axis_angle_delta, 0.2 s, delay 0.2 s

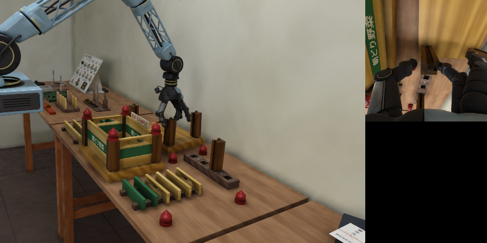R 774 -1 160, 3 0 -100, 98 17 3, 37, tips 0 -34 175, 30 103 172, 0 25 174, -30 103 172. Base. Camera -96 -1284 648, 57 77 -30, 82 -57 7

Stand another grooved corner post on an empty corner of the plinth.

position: 0.0 0.0 -0.1; rotation: -0.22 0.98 0.01 0.2; gripper: 6.4; thumb: 0.0 -0.4 0.1; index: 0.0 2.1 -1.5; middle: 0.0 2.4 0.5; ring: 0.0 2.1 -1.5
base: 0.0 0.0 0.0
